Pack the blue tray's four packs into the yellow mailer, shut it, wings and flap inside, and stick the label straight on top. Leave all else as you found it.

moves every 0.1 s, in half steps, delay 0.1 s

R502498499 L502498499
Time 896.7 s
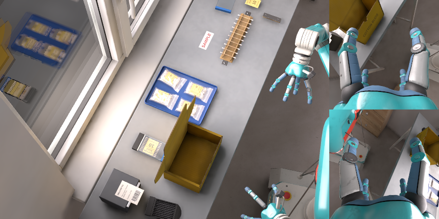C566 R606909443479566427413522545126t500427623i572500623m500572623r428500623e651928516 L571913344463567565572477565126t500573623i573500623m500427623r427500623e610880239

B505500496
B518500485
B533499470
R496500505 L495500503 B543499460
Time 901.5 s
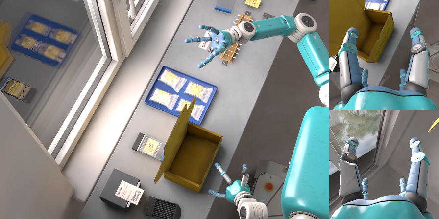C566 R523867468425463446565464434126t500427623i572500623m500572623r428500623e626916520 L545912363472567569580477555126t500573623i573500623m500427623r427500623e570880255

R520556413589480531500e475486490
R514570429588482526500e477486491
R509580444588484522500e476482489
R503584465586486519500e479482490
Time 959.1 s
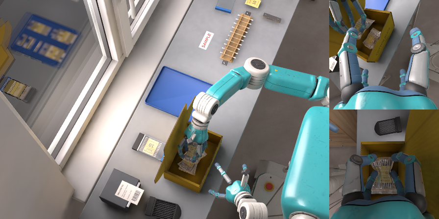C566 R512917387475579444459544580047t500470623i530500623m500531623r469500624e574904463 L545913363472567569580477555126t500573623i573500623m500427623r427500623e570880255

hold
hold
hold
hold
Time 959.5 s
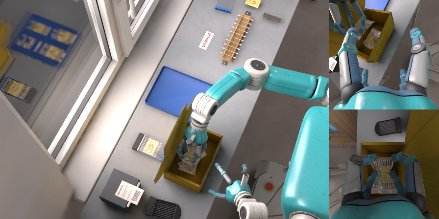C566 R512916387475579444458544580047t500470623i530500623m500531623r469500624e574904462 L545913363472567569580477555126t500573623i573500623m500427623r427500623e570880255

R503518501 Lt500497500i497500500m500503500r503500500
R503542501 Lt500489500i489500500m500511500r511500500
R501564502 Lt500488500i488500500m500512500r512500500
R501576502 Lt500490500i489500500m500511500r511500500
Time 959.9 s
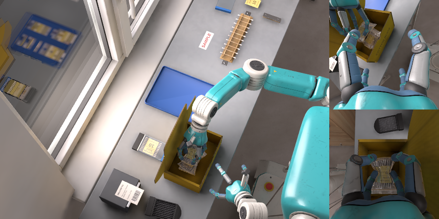C566 R512923387475579444459544580047t500470623i530500623m500531623r469500624e574907463 L545913363472567569580477555119t500566624i566500624m500434624r434500624e570880255

R502566499 Lt500493500i489500500m500511500r511500500
R502546499t500497500i503500500m500502500r498500500 Lt500494500i489500500m500511500r511500500
R501522497 Lt500495500i489500500m500511500r511500500
R501504497t500497500i504500500m500503500r497500500 Lt500495500i489500500m500511500r511500500
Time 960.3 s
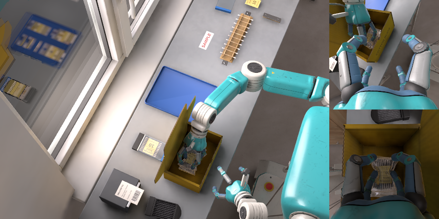C566 R512936387475579444459544580049t500469623i531500623m500531623r469500624e574916466 L545913363472567569580477555096t500556624i553500623m500447623r447500624e570880255

R501496497t500496500i505500500m500505500r495500500 Lt500493500i489500500m500511500r511500500
R500494496m500504500r495500499 Lt500492500i489500500m500511500r511500500
R500494496t500495500i505500500m500506500r491500499 Lt500491500i488500500m500512500r512500500
R500494496t500497500i503500500m500503500r493500499 Lt500491500i488500500m500512500r512500500
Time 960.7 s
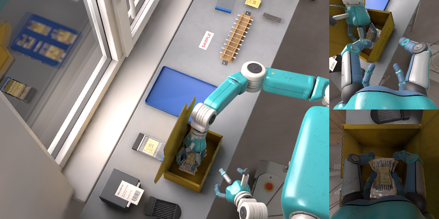C566 R511936386475579444459544580059t500464623i536500623m500536623r463500623e574916465 L545913363472567569580477555073t500547624i539500624m500461624r461500624e570880255

R500492496t500494500i506500500m500506500r490500500 Lt500491500i488500500m500512500r512500500
R500492496498500501500t500496500i504500500m500504500r495500500 Lt500488500i487500500m500513500r513500500
Rt500493500i507500500m500507500r495500501 Lt500488500i488500500m500512500r512500500
R501492497t500496500i504500500m500504500r499500500 Lt500487499i494500499m500506499r506500499
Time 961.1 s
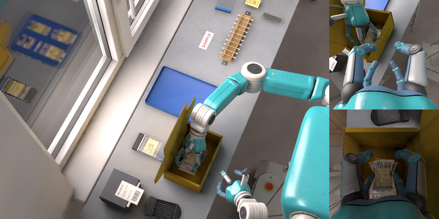C566 R511935386475578443458544580068t500459623i540500623m500541623r456500623e574915464 L545913363472567569580477555050t500536624i527500624m500473624r473500624e570880255

R500474496t500493500i508500500m500508500r495500500 Lt500487499i495500499m500505499r505500499
R502454496t500505500i495500500m500495500r504500500 Lt500496499i493500498m500507498r507500498
R514436507500504500500t500512500i488500500m500488500r512500500 Lt500498500i498500500m500502500r502500500
R528422525501506502500t500512500i488500500m500488500r512500500 Lt500498499i497500499m500503499r503500499
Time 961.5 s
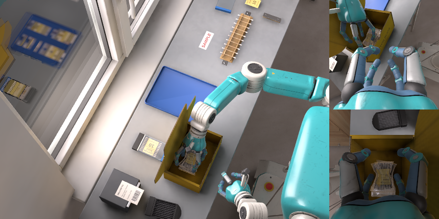C566 R511929385474578443459544580074t500456624i544500623m500544623r455500623e574912463 L545913363472567569580477555031t500524623i520500623m500480623r480500623e570880255

R544418550502510503500t500513500i488500500m500488500r512500500 Lt500492497i492500496m500508496r508500496
R556420569502512503500t500513500i487500500m500487500r512500500 Lt500499500i501500500m500499500r499500500
R554422584502514503500t500513500i487500500m500487500r512500500 Lt500497499i495500498m500505498r505500498
R547426591503514505500t500507500i494500500m500494500r511500500 Lt500501502i506500503m500494503r494500503
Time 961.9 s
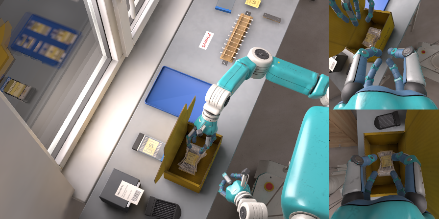C566 R521912397468578446464542583042t500473624i529500624m500529624r469500623e578904474 L545913363472567569580477555023t500521622i516500621m500484621r484500621e570880255

R534430597503512505500t500504500i494500500m500494500r505500500 Lt500499500i499500500m500501500r501500500
R518434602503508505500t500502499i497500499m500498499 Lt500496499i494500498m500506498r506500498
R501438606503506505500m500497500r503500500 Lt500500501i503500501m500497501r497500501
R485448607503502505500
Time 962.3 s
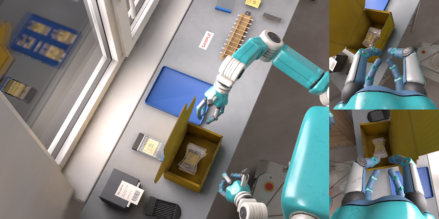C566 R527897419461578451469539587029t500479623i522500623m500522623r477500623e587897488 L545913363472567569580477555020t500519622i515500621m500485621r485500621e570880255

R472470597503498505500m500499500
R462492581503494505500t500499500
R464512554503492505500
R473520529502492503500
